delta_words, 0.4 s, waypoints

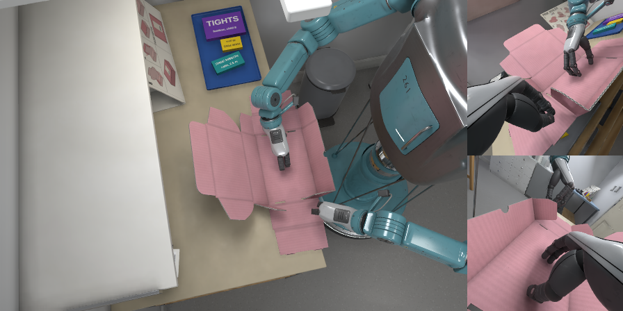R 134 1117 424, 17 99 -1, 14 -3 -99, 57, tips 16 11 124, 21 83 125, 3 83 125. L 238 1072 235, -10 96 27, 98 15 -16, 0, tips 14 -41 123, 22 -50 125, 4 -49 125. Base. Camera 1135, -2 94 35, 100 2 0

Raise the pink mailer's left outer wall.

R right 3 down 11 away 3 tipaway 0 open 1t499499500i500500500m500501501 L left 3 down 2 near 34 tipaway 1 cw 18 tipright 7 open 18t500517501i500484502m500481502 B500500500
